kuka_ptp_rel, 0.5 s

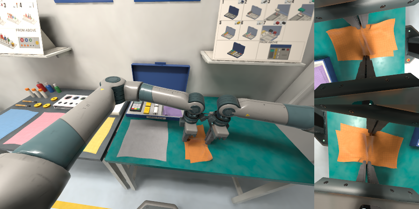R joints 85 51 -93 126 -97 86 166, 482 -234 14, 0 0 -100, 100 0 0, 7. L joints 87 3 -95 101 86 -85 8, 483 -110 13, 0 0 -100, -100 1 0, 2. Torso joints 591. Base. Head 6 40. Camera 139 7 546, 76 8 -65, 11 -99 0

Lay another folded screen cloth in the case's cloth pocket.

R: PTP_REL {A1 1.57, A2 0.17, A3 1.23, A4 0.35, A5 2.25, A6 1.31, A7 -0.02}
R: GRIP(0.0)
L: PTP_REL {A1 1.27, A2 0.10, A3 1.29, A4 0.48, A5 1.46, A6 -1.08, A7 0.23}
L: GRIP(0.0)
